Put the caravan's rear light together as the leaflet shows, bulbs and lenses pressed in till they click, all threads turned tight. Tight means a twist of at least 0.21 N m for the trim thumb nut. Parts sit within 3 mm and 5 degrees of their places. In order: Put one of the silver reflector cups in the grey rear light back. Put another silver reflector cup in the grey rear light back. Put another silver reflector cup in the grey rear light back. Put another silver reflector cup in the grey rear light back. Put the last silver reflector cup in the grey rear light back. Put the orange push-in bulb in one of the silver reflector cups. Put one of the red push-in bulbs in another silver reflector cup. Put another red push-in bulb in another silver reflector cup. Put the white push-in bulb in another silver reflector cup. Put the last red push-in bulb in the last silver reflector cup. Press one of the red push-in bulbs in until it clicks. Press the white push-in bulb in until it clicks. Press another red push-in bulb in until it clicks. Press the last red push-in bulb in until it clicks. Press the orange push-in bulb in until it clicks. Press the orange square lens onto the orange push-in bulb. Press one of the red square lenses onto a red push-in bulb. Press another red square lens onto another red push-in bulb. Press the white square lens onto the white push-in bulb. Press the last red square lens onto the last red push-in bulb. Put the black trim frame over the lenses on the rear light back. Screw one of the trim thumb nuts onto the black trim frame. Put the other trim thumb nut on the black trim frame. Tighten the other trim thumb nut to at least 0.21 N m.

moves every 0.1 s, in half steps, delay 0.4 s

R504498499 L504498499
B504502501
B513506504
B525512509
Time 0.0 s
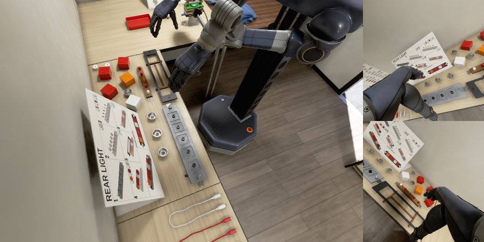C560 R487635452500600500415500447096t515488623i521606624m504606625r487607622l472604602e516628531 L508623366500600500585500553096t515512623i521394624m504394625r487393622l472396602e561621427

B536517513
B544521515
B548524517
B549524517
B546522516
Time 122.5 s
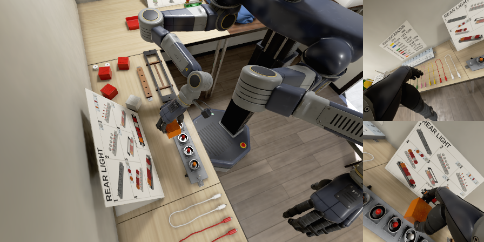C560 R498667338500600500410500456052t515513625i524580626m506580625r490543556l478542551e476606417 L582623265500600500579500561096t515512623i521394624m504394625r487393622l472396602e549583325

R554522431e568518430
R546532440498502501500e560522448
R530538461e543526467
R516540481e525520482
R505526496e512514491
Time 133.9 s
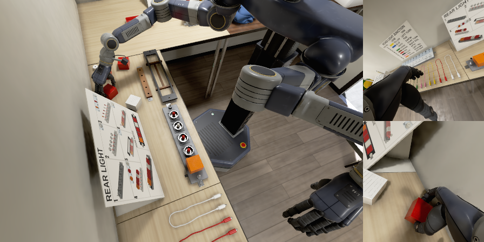C560 R413688403500600500446500416055t515511624i524581626m507582625r490540566l479539560e483624477 L582623265500600500579500561096t515512623i521394624m504394625r487393622l472396602e549584325

R506450500t502530494i499484498m500485497r500500497l501500497
R520426497l500500498e499452515
R537414495500502500500r500500497l500500498
R563424492500510500500
R589446486500518500500i498485498r499501497l500501498
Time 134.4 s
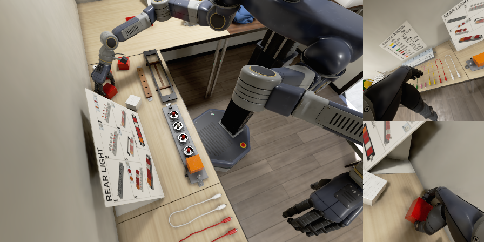C560 R413684403500600500446500416052t515514624i524581625m506581625r490540562l479539556e483623478 L582623265500600500579500561096t515512623i521394624m504394625r487393622l472396602e549584325

R603472479500520500500e523438532
R607492473500520500500e515444518
R605498461499518498500t503530493r500501499l500501499
R600498448499516498500
R594500438499516498500
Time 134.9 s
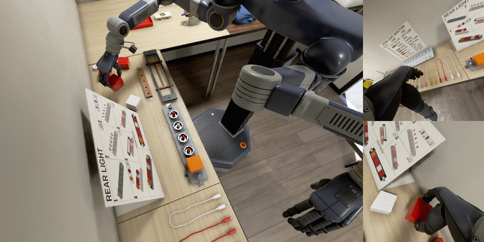C560 R426667402499600500440500420052t515513624i524580625m507581625r490540559l479540553e486609486 L582623265500600500579500561096t515512623i521394624m504394625r487393622l472396602e549583325

R587498430499518498500r500501499l500501499e460498438
R581498423499518498500e453502419
R577500420500516500500e452508405
R577500419500514500500e456512393
R577498419499514498500e463510383
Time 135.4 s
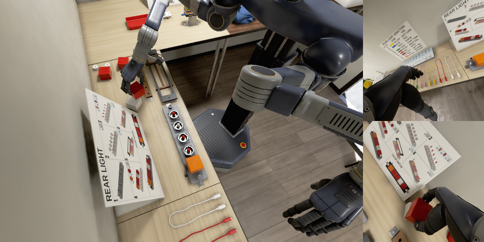C560 R456666388499600500427500432052t516514624i524581625m506581625r490542557l478541552e486600485 L582623265500600500579500561096t515512623i521394624m504394625r487393622l472396602e549584325

R577498420499514498500e475510373
R575500421500514500500e486510369
R575500421500512500500e498512368
R575498419500512500500e510510371
R577500419500514500500e527512364
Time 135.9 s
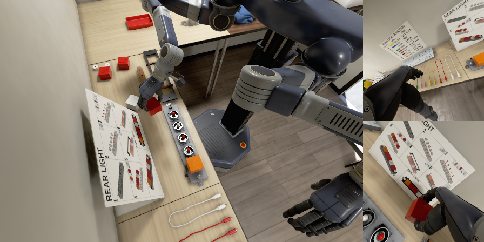C560 R476666366500600500418500443052t516514624i524581625m506581625r490542556l478542551e474601458 L582623265500600500579500561096t515512623i521394624m504394625r487393622l472396602e549583325

R577502420500516500500e539514368
R573506422498518501500e549518378
R570512425498520501500e555518390
R565524433500512500500e556522409
R556532443e551522430
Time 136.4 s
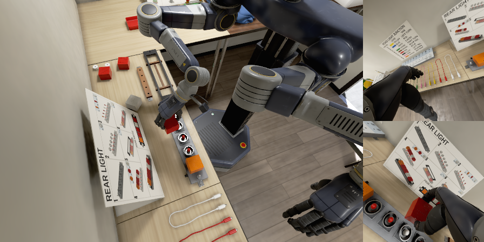C560 R497667343500600500411500455052t516514624i524581625m506581625r490542556l478542551e475604422 L582623265500600500579500561096t515512623i521394624m504394625r487393622l472396602e549584325

R536538463
R519540482
R509526495
R503508501
hold
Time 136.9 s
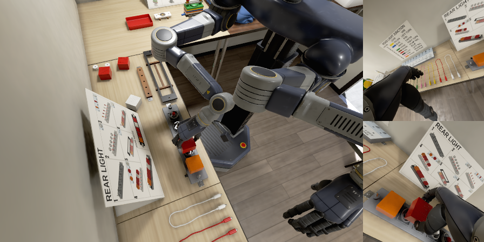C560 R514673324500600501406500465052t516514624i524581625m506581625r490542556l478542551e489609395 L583623265500600500579500561096t515512623i521394624m504394625r487393622l472396602e549584325

Rt501530493m499485496r500501499
hold
hold
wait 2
R498500505
hold
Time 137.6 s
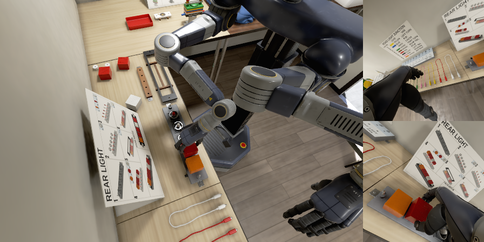C560 R515678323500600500406500465052t515514624i523581625m506581625r490543556l478542551e492613392 L582623265500600500579500561096t515512623i521394624m504394625r487393622l472396602e549584325

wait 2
R498508501502502495500
R497516499505502490500
R496520500503500490500
R496518501502500493500
R499514503
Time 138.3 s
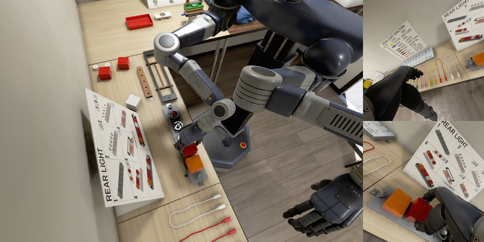C560 R515678323500600500407500464052t515514624i523581625m506581625r490543556l478542551e491613392 L582623265500600500579500561096t515512623i521394624m504394625r487393622l472396602e549584325

R501510502
R503506503
R506502504
R508502505496500508500e507494491
R508506505495500515500
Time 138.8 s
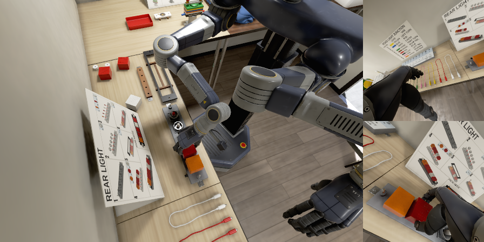C560 R514683322507600503407507465052t515514624i523581625m506581625r490543556l478542551e491616393 L582623265500600500579500561096t515512623i521394624m504394625r487393622l472396602e549584325

R506504504495500510500
hold
R501502504500500500500
hold
Rt502535491i499481497m500482495
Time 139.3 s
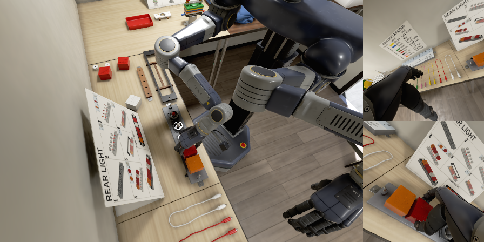C560 R515684323503600501406503465052t515514624i523581625m506581625r490543555l478542551e492616391 L582623265500600500579500561096t515512623i521394624m504394625r487393622l472396602e549583325

R500510504t504550481i498473494m500475492r500500501
R499520503t505552479i498472493m500474491
R499528503t505553478i498471493m499472491r499500500
R497534503t506553478
R498534505
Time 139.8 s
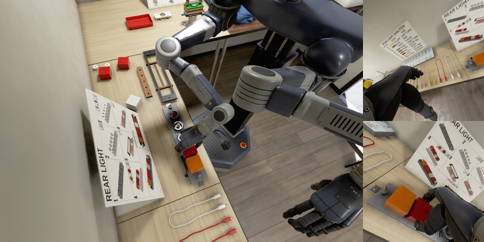C560 R516684323499600500406499465052t515514624i523581625m506581625r490543556l478542551e492616391 L582623265500600500579500561096t515512623i521394624m504394625r487393622l472396602e549584325

hold
R500534504
hold
hold
R500532504
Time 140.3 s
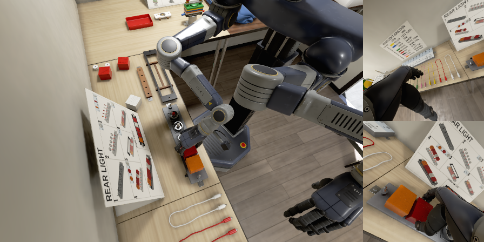C560 R515685322499600499406499465051t514514624i524580625m506580625r489543556l478542551e493617391 L583623265500600500579500561096t515512623i521394624m504394625r487393622l472396602e549584325

R500522504
R500512504
R500502504
R500494504e498490501
R500492504
hold
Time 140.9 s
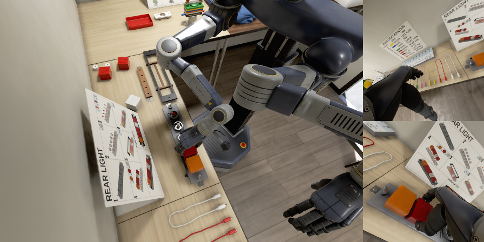C560 R515685322500600499406499466051t513514624i524580625m506580625r489543556l478542551e493617391 L583623265500600500579500561096t515512623i521394624m504394625r487393622l472396602e549584325

hold
hold
hold
Rt502530494i498485498m500486497
R500496504t499500500i500499500m500499500
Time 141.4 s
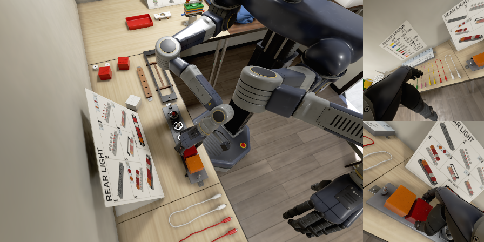C560 R515685322500600500406500465051t514513624i524579625m506580625r489543556l478542551e492616391 L582623264500600500579500561096t515512623i521394624m504394625r487393622l472396602e549583325

Rt500499500i500501500m500501500
R501498504t500498500i500503500m500503500
Rt500498500i500504500m500503500
R501494502t500497500i500504500m500503500
R501476502t500491500i500509500m500509500r500498504l501498504
R498454505t500494500i500506500m500506500r500499503l500499503
R482438521t501497500i499502500m500502500r500498507l501498505e478464521
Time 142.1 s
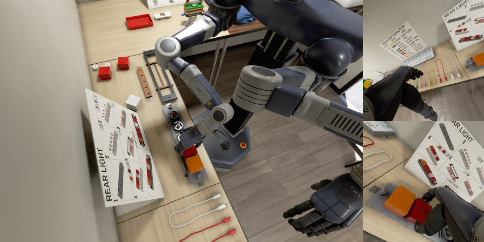C560 R515684323500600500406500465057t514510624i524582625m507583626r489543556l478542551e492616391 L582623265500600500579500561096t515512623i521394624m504394625r487393622l472396602e549583325

R462432542t501501500l500499503e462456542
R441446560500502500500r500500504l500500503e450468565
R429464573t500501500r500500502l500500502e446480584
R425480579500504500500t500501500r500500502e450484591
R423492580500506500500l501500501e458486594
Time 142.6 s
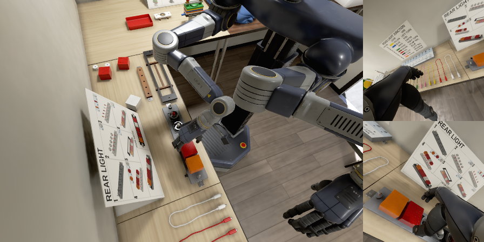C560 R514676324500600500406500465072t514503624i524590625m507590626r490541560l478540554e490611393 L582623264500600500579500561096t515512623i521394624m504394625r487393622l472396602e549583325

R423496580502506499500l501500501
R423498580502506499500l501500501
R423498580e480492608
R423500580500504500500e489488604
R423500580e499492601
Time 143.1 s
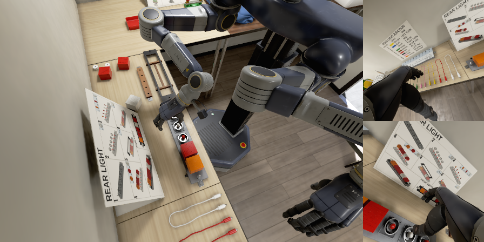C560 R492667345500600500405499469069t515504624i523589625m507589626r490540565l478540558e477605416 L582623265500600500579500561096t515512623i521394624m504394625r487393622l472396602e549584325

R422500578500504500500e505494605
R422498578500504500500e513496598
R422498578501504502500e519494591
R423500580501504502500e524498583
R423498580500506500500e528498581
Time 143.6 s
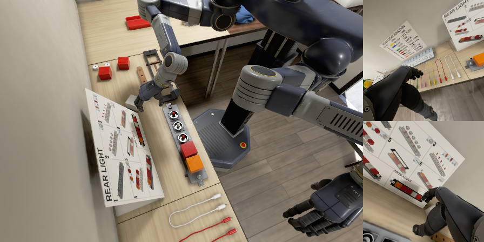C560 R471667367500600500404500472069t515504624i523589625m507589626r490540566l479540559e472603446 L582623265500600500579500561096t515512623i521394624m504394625r487393622l472396602e549583325

R422496578e529498568
R424498577500504500500e530500564
R425500579501504502500e529496551
R424500577499504503500e527498545
R422498578498504501500e525504538
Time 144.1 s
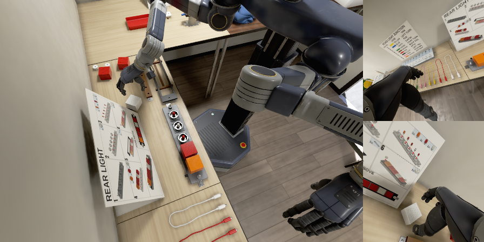C560 R449666389500600500403500476069t515504624i523589625m507589626r490540566l479540559e478601471 L582623265500600500579500561096t515512623i521394624m504394625r487393622l472396602e549583325

R424498577500506500500e519506527
R425502579500506500500e513512519
R424502577501506502500e509514514
R429510573501506502500e505518509
R435520567e501518502
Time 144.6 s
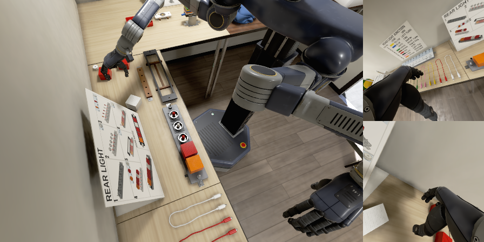C560 R427667410500600500402500480069t515504624i523589625m507589626r490540566l479540559e486601486 L582623265500600500579500561096t515512623i521394624m504394625r487393622l472396602e549583325

R443532559500502500500
R452544550
R469548531
R487544516
R497526503
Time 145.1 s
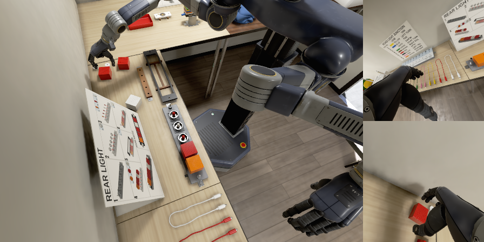C560 R407670430500600500401500484069t515504624i523589625m507589626r490540566l479540559e489605490 L582623265500600500579500561096t515512623i521394624m504394625r487393622l472396602e549583325

R502508499
hold
R504498500
hold
hold
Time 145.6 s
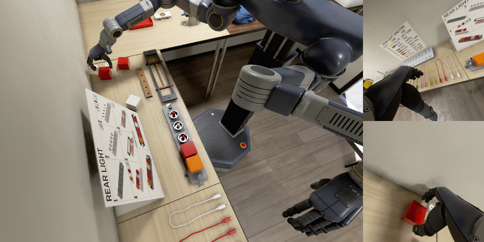C560 R401681436500600500401500485069t515505624i523589625m507589626r490540566l479540559e488613488 L582623265500600500579500561096t515512623i521394624m504394625r487393622l472396602e549584325

hold
hold
R503496497
R505496496
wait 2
R502510499e499500496
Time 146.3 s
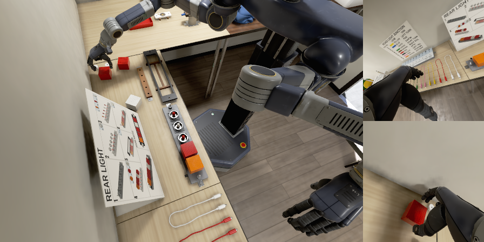C560 R401681436500600500401500485069t515505624i523589625m507589626r490540566l479540559e488613488 L582623265500600500579500561096t515512623i521394624m504394625r487393622l472396602e549584325

R502524499e498508494
R504528499e498514494
R502526499t500505500i500496500m500496500e498516494
R502516499m500495500e498512494
R503506501t500505500i500496500m500495500e499508496
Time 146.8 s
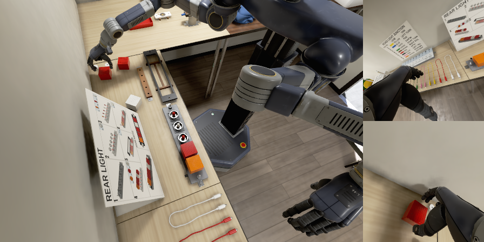C560 R401682436500600500401500485069t515505624i523589625m507589626r490540566l479540559e488613488 L582623265500600500579500561096t515512623i521394624m504394625r487393622l472396602e549583325

Rt500505500i500495500m500495500e499500498
Rt500505500m500495500
Rt500504500i500495500m500494500
Rt500499500i500495500m500500499
Rt500506500i500498500m499497499
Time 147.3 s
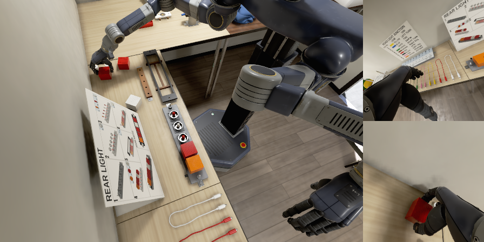C560 R401688436500600500401500485060t515509624i523585625m507584626r490540566l479540559e488616487 L582623265500600500579500561096t515512623i521394624m504394625r487393622l472396602e549583325

R504494499t501518498i500494499m499492498r500500498l500500499
R504476499t502529495i499489498m499487497r500500497l500500497
R507454495t502530494i499487498m500486497
R522432484t502530494i499485498m500484496r500500497l501501498
R538422469r500500497l501501498e503450509
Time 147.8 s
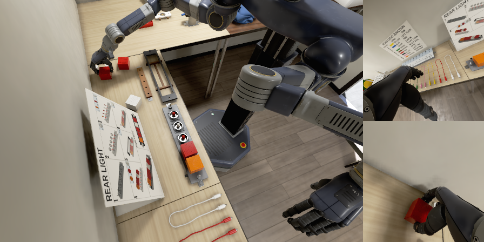C560 R401688436500600500401500485054t515511624i523581626m506581625r490540566l479540559e488616487 L582623265500600500579500561096t515512623i521394624m504394625r487393622l472396602e549583325

R555432452l501501498e505452507
R570448440500498500500r500501497l500500498e503464503
R578466433500494500500e499472496
R581480430500492500500r500501497l500500498e495478491
R582492427499494498500e487486481
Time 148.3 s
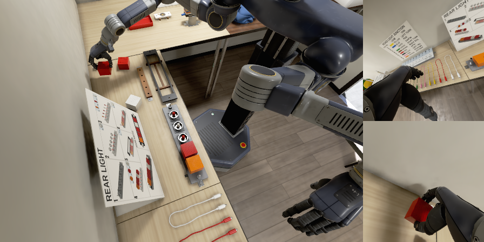C560 R407673431500600500401500485052t516513624i524580625m506580625r490540561l479541555e489608489 L582623265500600500579500561096t515512623i521394624m504394625r487393622l472396602e549583325

R582496427499496498500
R582498427500496500500r500501498l500501499
R582498427500494500500e474502465
R583500429e471498457
R583500429500496500500e468496443
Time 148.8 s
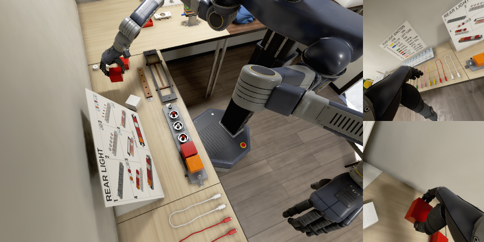C560 R426666414500600500402500481052t516513624i524580625m506580625r490541558l478541552e488601488 L582623265500600500579500561096t515512623i521394624m504394625r487393622l472396602e549583325

R582500427500494500500e468500435
R582498427e467504427
R583498429499496498500e469508422
R583498429499494498500e474508412
R583500429e476508406
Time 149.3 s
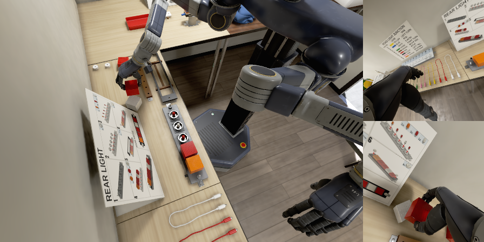C560 R448667394499600500403499477052t516513624i524580625m506580625r490542556l478542551e481601478 L582623265500600500579500561096t515512623i521394624m504394625r487393622l472396602e549584325

R583498429500496500500e483508395
R583498429500494500500e490508397
R581500430500494500500e500508391
R581500430500494500500e506512394
R581502430500494500500e516512392
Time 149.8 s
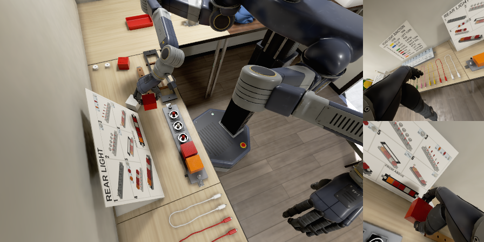C560 R472666372500600500404500472052t516513624i524580625m506580625r490542556l478542551e473602456 L582623265500600500579500561096t515512623i521394624m504394625r487393622l472396602e549584325

R578508433500494500500e522514398
R575514436499494498500e529518406
R567522444t501531493m500485497r500501500e531518416
R557534451
R539538467
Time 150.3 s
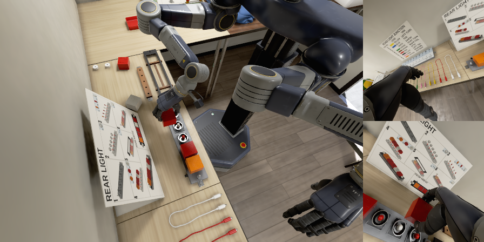C560 R494667352499600500406500467052t516513624i524580625m506580625r490542556l478542551e474604426 L582623265500600500579500561096t515512623i521394624m504394625r487393622l472396602e549583325

R522540484
R509524497
R503508501
hold
hold
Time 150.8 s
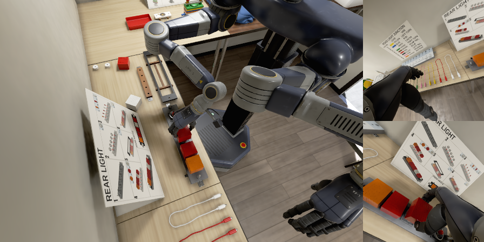C560 R508674339500600500406500465052t515513624i524580625m507580625r490543556l478542551e482610405 L582623265500600500579500561096t515512623i521394624m504394625r487393622l472396602e549584325

hold
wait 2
R500498504
R498500507501500502500t503530493i498485498
R500500504
hold
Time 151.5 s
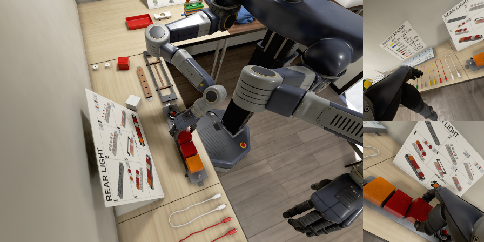C560 R509678338500600500406500465052t515513624i524580625m507580626r490543556l478542551e482613404 L582623265500600500579500561096t515512623i521394624m504394625r487393622l472396602e549584325

hold
R498508501502500495500
R496518500503500490500
R496520500503500490500e496508508
R496518501504500492500e498504505
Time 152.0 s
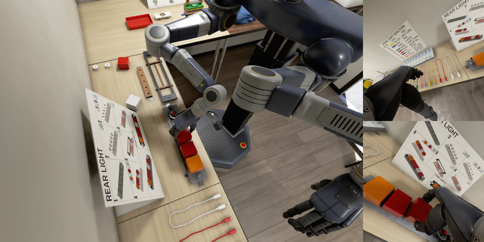C560 R509678338500600500406500465052t515513624i523580625m507580626r490543556l478542551e482613404 L582623265500600500579500561096t515512623i521394624m504394625r487393622l472396602e549584325

R499514503
R503510501
R503504503
R506502504
R507504506496500508500
